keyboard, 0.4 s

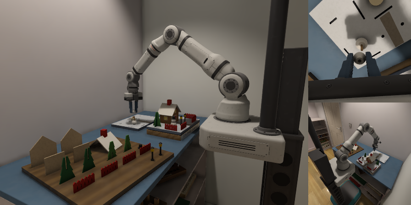R -136 274 1239, 0 100 -1, 86 1 51, 24. Base. Camera 387, 0 17 98, 100 0 0

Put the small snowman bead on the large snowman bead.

> d3 f9 w5 x5
